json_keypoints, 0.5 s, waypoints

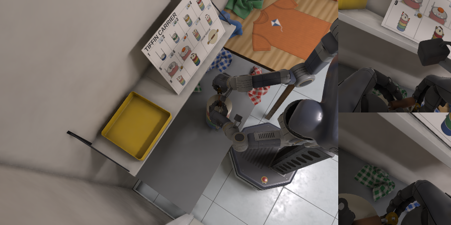R 435 53 256, 0 0 -100, 98 -21 0, 14, tips 13 29 124, 24 57 125, 6 59 126, -10 43 56, -22 41 51. L 384 140 302, 30 -83 -47, -94 -34 0, 10, tips 15 -34 124, 24 -60 125, 5 -59 125, -10 -43 56, -22 -42 51. Base. Camera 207 580 1484, 29 -21 -93, -82 -55 -13
{"right": {"points": [434.9, 53.0, 375.8, 418.6, 56.6, 255.8, 452.0, 49.4, 255.9], "thumb": [12.5, 28.9, 123.7], "index": [23.7, 57.4, 124.8], "middle": [5.9, 58.7, 126.0], "ring": [-9.9, 42.8, 55.6], "little": [-21.8, 41.4, 50.7]}, "left": {"points": [347.4, 239.5, 358.4, 369.8, 134.8, 302.2, 398.0, 145.1, 302.2], "thumb": [15.4, -34.4, 123.9], "index": [23.8, -59.7, 124.9], "middle": [5.4, -59.3, 124.6], "ring": [-9.8, -43.2, 55.6], "little": [-21.7, -41.7, 51.1]}, "base": [0.0, 0.0, 0.000]}

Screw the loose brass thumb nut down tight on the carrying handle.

{"right": {"points": [434.7, 54.2, 375.8, 412.1, 59.4, 255.9, 456.7, 50.0, 255.7], "thumb": [11.7, 23.7, 124.0], "index": [23.7, 64.0, 125.0], "middle": [8.8, 65.9, 125.8], "ring": [-10.0, 43.1, 55.5], "little": [-21.4, 41.4, 50.6]}, "left": {"points": [347.3, 239.1, 358.7, 374.3, 136.1, 302.5, 393.1, 143.0, 302.5], "thumb": [18.2, -52.3, 117.0], "index": [22.4, -52.8, 123.5], "middle": [5.3, -46.5, 117.8], "ring": [-9.9, -43.4, 55.2], "little": [-21.1, -40.8, 51.9]}, "base": [0.0, 0.1, 0.000]}
